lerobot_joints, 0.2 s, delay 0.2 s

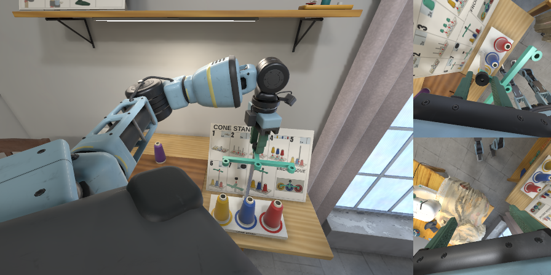R joints 127 33 -74 96 -65 115 -108, 402 -159 498, 0 0 -100, 0 100 0, 110. L joints 107 54 -80 99 93 -102 -164, 476 316 320, 2 1 -100, -48 -88 -2, 39. Torso joints 495. Base. Head 53 34. Camera 97 70 638, 50 66 -56, 80 -61 0
{"right_j1.pos": 126.7, "right_j2.pos": 33.2, "right_j3.pos": -73.9, "right_j4.pos": 96.2, "right_j5.pos": -64.9, "right_j6.pos": 115.0, "right_j7.pos": -108.3, "right_grip.pos": 100, "left_j1.pos": 106.9, "left_j2.pos": 54.3, "left_j3.pos": -79.9, "left_j4.pos": 98.7, "left_j5.pos": 93.4, "left_j6.pos": -102.5, "left_j7.pos": -163.8, "left_grip.pos": 36, "t1.pos": 495.2, "forward.pos": 0.0, "left.pos": 0.0, "turn_left.pos": 0.0, "pan.pos": 52.7, "tilt.pos": 34.4}

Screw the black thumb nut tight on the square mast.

{"right_j1.pos": 126.9, "right_j2.pos": 33.2, "right_j3.pos": -73.9, "right_j4.pos": 96.2, "right_j5.pos": -64.8, "right_j6.pos": 115.0, "right_j7.pos": -108.3, "right_grip.pos": 100, "left_j1.pos": 107.9, "left_j2.pos": 54.2, "left_j3.pos": -80.8, "left_j4.pos": 98.6, "left_j5.pos": 93.8, "left_j6.pos": -102.2, "left_j7.pos": -124.0, "left_grip.pos": 36, "t1.pos": 494.7, "forward.pos": 0.0, "left.pos": 0.1, "turn_left.pos": 0.0, "pan.pos": 52.6, "tilt.pos": 34.4}
